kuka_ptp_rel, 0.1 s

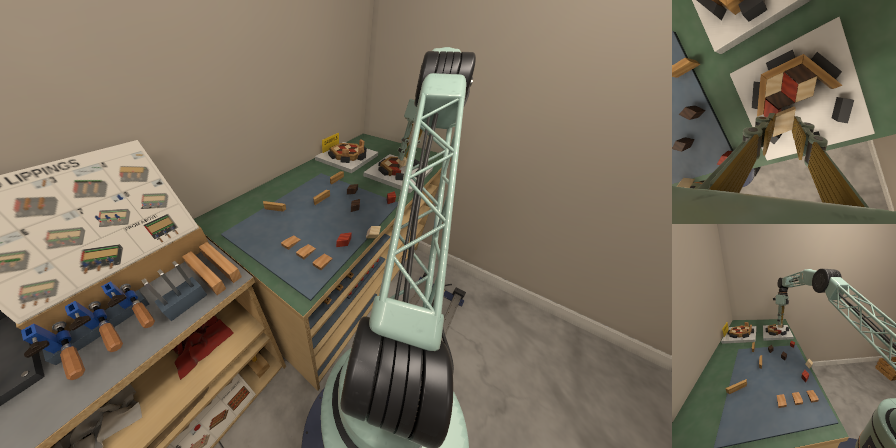R joints 70 58 44 8 87 -41, 421 -918 123, 9 18 -98, -49 -85 -20, 35. Torso joints 23. Base. Head -52 41. Camera 32 144 600, 47 -59 -66, -79 -62 0

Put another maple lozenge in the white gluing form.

GRIP(29.4)
